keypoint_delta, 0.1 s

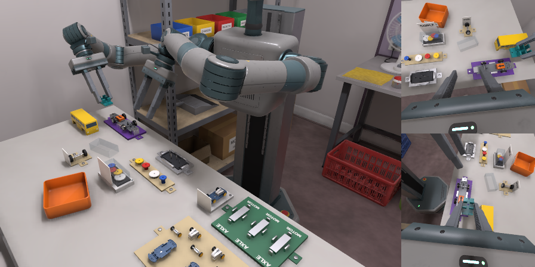R -364 479 1057, 40 81 -42, -73 1 -68, 33. L -199 481 955, -42 86 -29, -67 -8 74, 69. Base. Camera 589, 0 52 86, 100 0 0

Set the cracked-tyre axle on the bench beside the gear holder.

R489498505494501496505500506 L478520543504500494493500506 B500500500
